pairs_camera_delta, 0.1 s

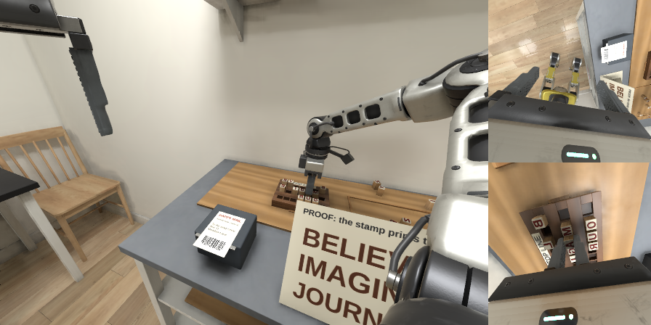R 218 88 585, 0 90 43, -38 40 -84, 17. L -191 -25 144, 0 90 43, 78 -27 56, 110. Base. Camera 396, 0 -90 -43

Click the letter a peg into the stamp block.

R: position x=+0 y=+9 z=+4 grip=-8 | L: position x=+0 y=+0 z=+0 | base forward=+0 left=+0 turn_left=+0.0
